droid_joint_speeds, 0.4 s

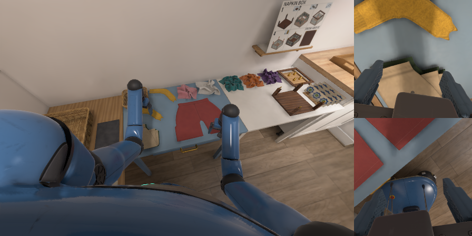R joints -11 17 98 0 -115 11, 514 -130 908, 0 0 -100, 0 -100 0, 94. L joints 19 24 89 0 -113 -19, 539 374 922, 0 0 -100, 0 -100 0, 94. Torso joints 704. Base. Camera 95 18 1617, 54 15 -83, 27 -96 0

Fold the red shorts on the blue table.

[0.00, -0.01, 0.02, 0.00, 0.00, 0.00, 0.00, 0.00, -0.01, 0.02, 0.00, -0.01, 0.00, 0.00, 0.000, 0.094, 0.025, -0.012]
